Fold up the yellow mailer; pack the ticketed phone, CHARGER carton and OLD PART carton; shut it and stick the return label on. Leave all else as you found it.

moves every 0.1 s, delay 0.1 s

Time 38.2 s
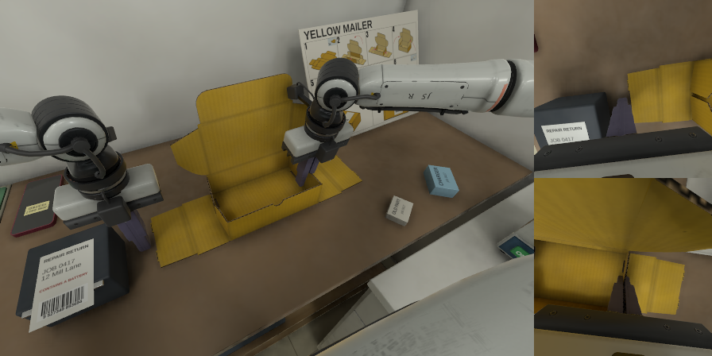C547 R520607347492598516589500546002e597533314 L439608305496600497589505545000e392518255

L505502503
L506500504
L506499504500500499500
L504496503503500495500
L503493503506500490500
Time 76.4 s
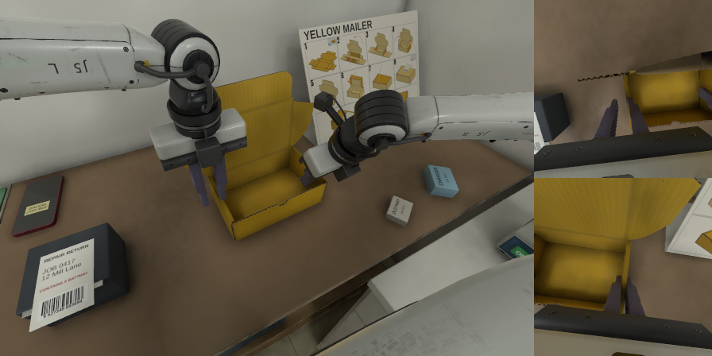C547 R523604346479589540588499547009e610536304 L473592322495600503588503547024e421511271

L501493501500500500476
L512488508504501496500
L524487516508501490500e498496498
L530492519510502487500
L531493521511502486500
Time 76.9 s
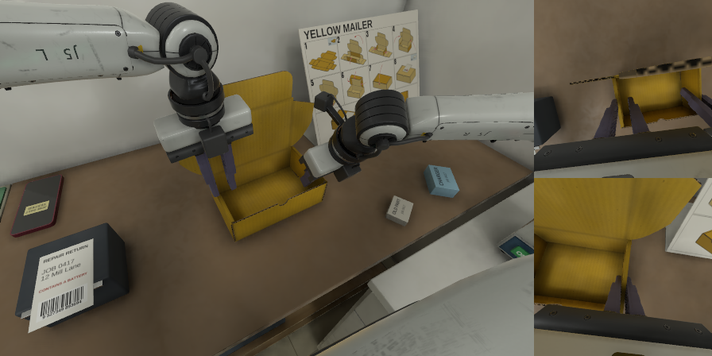C547 R523604345479589540588500547009e610536303 L479587326505599510589491546016e421510270

L530495520510502486500
L530496520510501486500
L530498521510501487500
L531498521510502487500
L531499520510502486500
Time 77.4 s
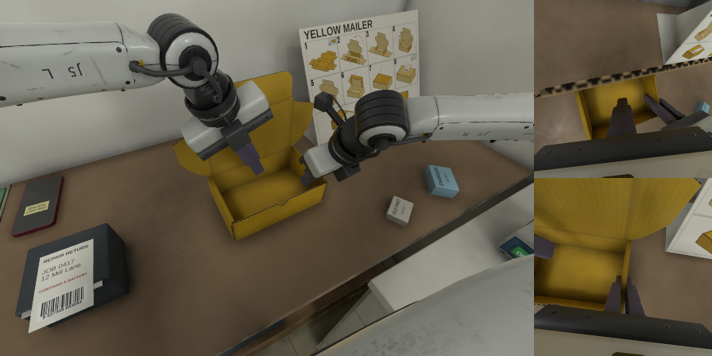C547 R523604345479589540588500547009e610535303 L498585338532590529583458537000e419516271

L529499520511502486500
L529498520511502487500
L530499520510502487500e504515504
L533503522506501491500e519517509
L533507522503500496500e530516511
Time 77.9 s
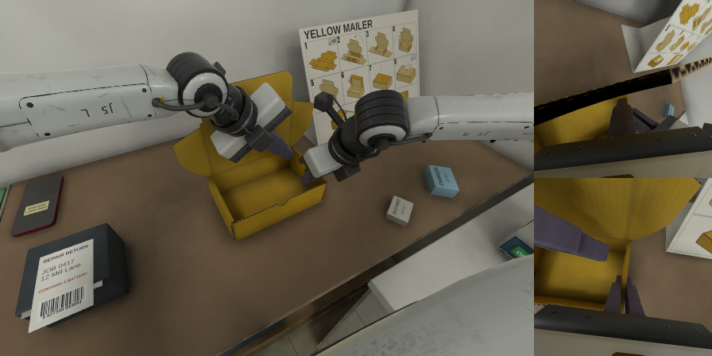C547 R523604345479589540588499547009e611535303 L515585350552575542572436526000e422525274

L522506514502500498500e521510507
L507502505
hold
hold
hold
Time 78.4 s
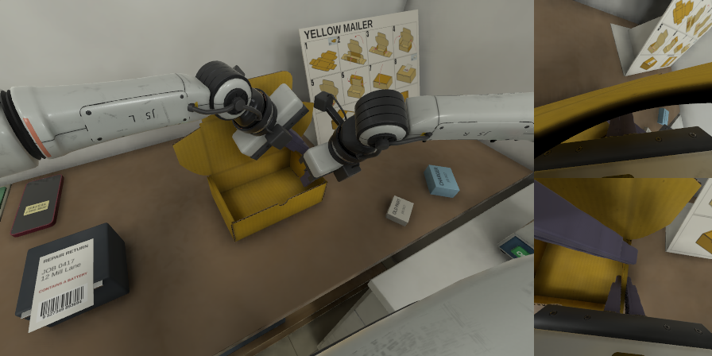C547 R523604345479589540588499547009e611535303 L520587353553573543571434525000e428528276

hold
L499500499
hold
hold
hold
L500503500
